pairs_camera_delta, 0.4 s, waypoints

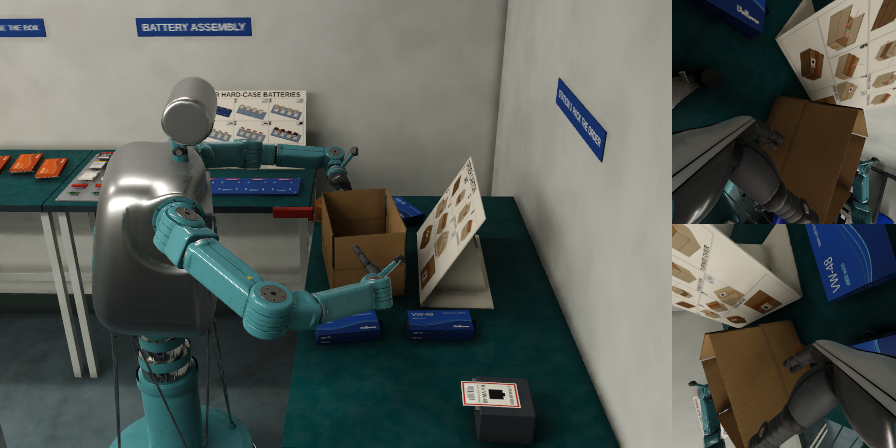R 71 100 1868, -37 -58 73, 36 63 69, 96, tips 15 -12 123, 22 104 125, 4 106 126. L 24 -73 2218, -13 25 -96, -43 -89 -18, 96, tips 16 12 123, 21 -106 124, 4 -106 126. Base. Camera 1066, -1 -90 -45

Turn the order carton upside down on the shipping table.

R: position x=+2 y=-14 z=+24 rotation rx=-0.2 ry=-1.4 rz=+3.8 thumb thumb_x=+0 thumb_y=+0 thumb_z=+0 index index_x=+0 index_y=+2 index_z=-1 middle middle_x=+0 middle_y=+0 middle_z=+0 | L: position x=+10 y=+11 z=-26 rotation rx=-0.4 ry=-1.2 rz=+3.5 middle middle_x=+0 middle_y=+0 middle_z=+0 | base forward=+0 left=+0 turn_left=+0.0
